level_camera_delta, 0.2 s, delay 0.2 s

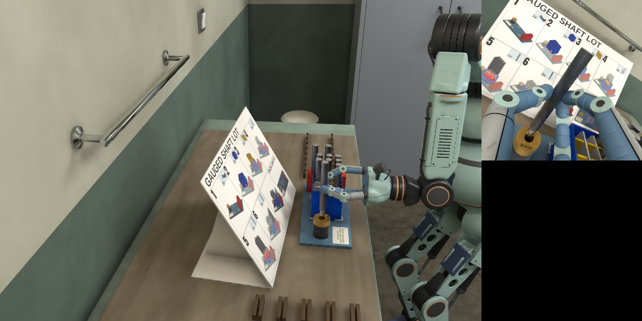R 192 581 946, -99 1 16, 16 -1 99, 7, tips 0 -21 146, 4 5 145, -6 5 145. Base. Camera 750, -1 47 88, 100 3 0

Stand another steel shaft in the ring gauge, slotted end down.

R500506500501500501509t500524487i476483478m525485479 B500500500
